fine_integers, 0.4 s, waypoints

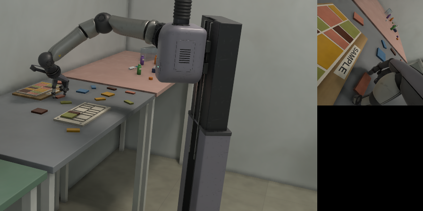R 495 -357 15, 0 0 -100, -69 -73 0, 37, tips 13 5 104, 13 72 105, 5 36 62, -8 34 55. Base. Camera 471 1589 605, -21 -93 -30, -98 19 9
49539,-35688,1474,29165,-11615,21,3671,1291,502,10445,1282,7239,10529,515,3627,6224,-824,3384,5549,0,0,0

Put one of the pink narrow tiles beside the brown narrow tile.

49512,-35723,1103,29168,-11603,34,1482,1266,1360,10395,1269,6247,10485,517,3659,6151,-830,3394,5504,-11,2,0
